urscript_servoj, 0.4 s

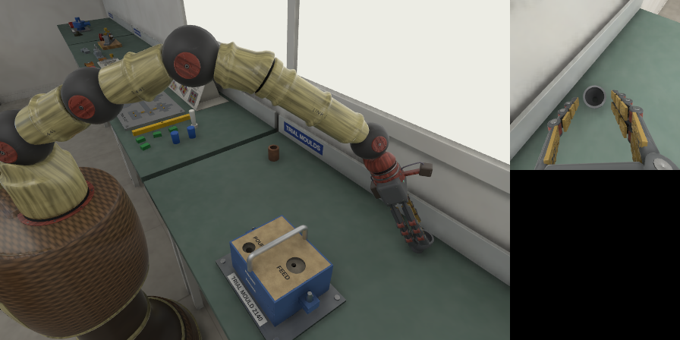R joints 53 65 -4 63 -24 26 -143, 553 -777 928, 17 -52 -84, -95 -31 0, 69. Torso joints 266. Camera -99 -801 1524, 62 51 -60, 61 -79 -5
servoj([0.9279, 1.1383, -0.0676, 1.0912, -0.4124, 0.4530, -2.4919])
rq_move(122)
set_torso([0.266])

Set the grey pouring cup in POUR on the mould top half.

servoj([0.9351, 1.2068, -0.0737, 1.0161, -0.3944, 0.4562, -2.5126])
rq_move(164)
